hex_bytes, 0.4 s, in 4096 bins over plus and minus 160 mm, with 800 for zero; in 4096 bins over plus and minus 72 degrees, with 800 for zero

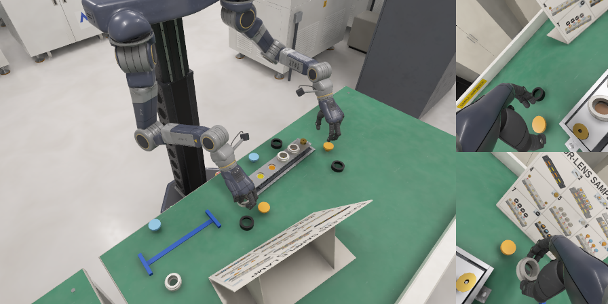R 28 823 576, 0 100 0, 66 0 -75, 41, tips 15 19 124, 24 76 125, 6 75 125, -10 43 56, -22 42 51. L 360 804 871, 0 100 0, -45 0 89, 59, tips 15 -10 124, 24 -84 125, 6 -84 125, -10 -40 66, -21 -39 59. Base. Camera 906, -2 72 69, 100 3 0

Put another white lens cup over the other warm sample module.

C6C6C7809800800800B8F800800800800800800800800800800800800800800800800800800800800800634800800800800800800800800800800800800800800800800800800
